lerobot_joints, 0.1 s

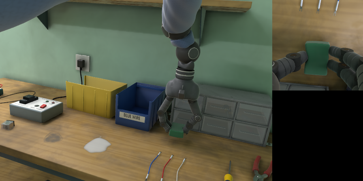R joints 124 7 -128 90 -56 33 34, 814 50 61, 1 0 -100, -75 67 0, 39, tips 0 -31 176, 15 30 178, -15 30 178. Torso joints 465. Camera 345 -556 406, 42 86 -29, 91 -42 8
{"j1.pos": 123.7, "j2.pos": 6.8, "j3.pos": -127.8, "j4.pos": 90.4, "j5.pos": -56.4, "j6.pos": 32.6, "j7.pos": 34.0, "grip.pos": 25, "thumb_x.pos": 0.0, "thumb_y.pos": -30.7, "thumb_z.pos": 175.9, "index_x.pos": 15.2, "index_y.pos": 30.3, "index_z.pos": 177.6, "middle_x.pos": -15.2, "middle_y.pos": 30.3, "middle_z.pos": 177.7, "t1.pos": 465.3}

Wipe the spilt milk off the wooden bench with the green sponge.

{"j1.pos": 124.2, "j2.pos": 7.7, "j3.pos": -127.4, "j4.pos": 92.2, "j5.pos": -56.7, "j6.pos": 32.3, "j7.pos": 34.5, "grip.pos": 15, "thumb_x.pos": 0.0, "thumb_y.pos": -28.5, "thumb_z.pos": 175.5, "index_x.pos": 15.2, "index_y.pos": 27.3, "index_z.pos": 177.7, "middle_x.pos": -15.2, "middle_y.pos": 27.3, "middle_z.pos": 177.7, "t1.pos": 465.2}
